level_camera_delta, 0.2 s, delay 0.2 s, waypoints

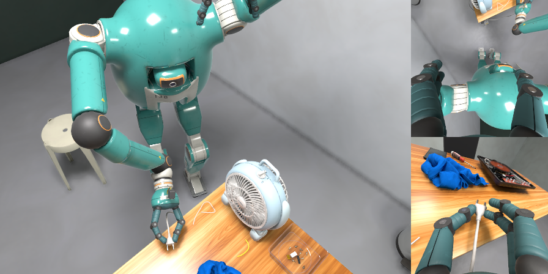R -106 891 344, 18 31 -93, -89 -36 -29, 16, tips 0 -14 147, 12 24 147, -12 14 145. L 58 394 739, 0 100 0, -95 0 -31, 126, tips 0 75 145, 12 -74 147, -12 -74 147. Camera 1624, 0 77 64, 100 0 0

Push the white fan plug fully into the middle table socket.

R418508519500462498486t500514495i500500500m500480490 L500500500
